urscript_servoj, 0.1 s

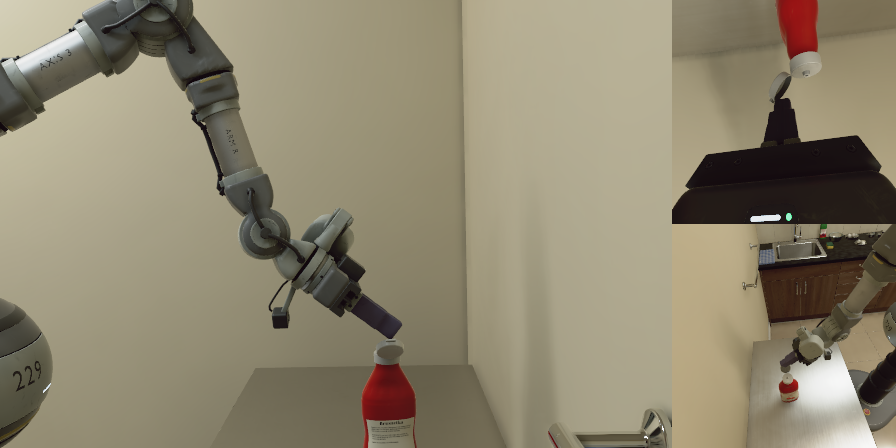R joints -24 54 -12 111 3 -34 11, 631 126 243, 77 9 -63, -12 99 0, 0. Torso joints 341. Camera 627 -846 499, -7 99 -11, 100 7 -4
servoj([-0.4168, 0.9387, -0.2116, 1.9403, 0.0465, -0.5991, 0.2006])
rq_move(255)
set_torso([0.341])

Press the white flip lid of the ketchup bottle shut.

servoj([-0.3934, 0.9567, -0.2062, 1.9339, 0.0252, -0.6139, 0.2059])
rq_move(252)
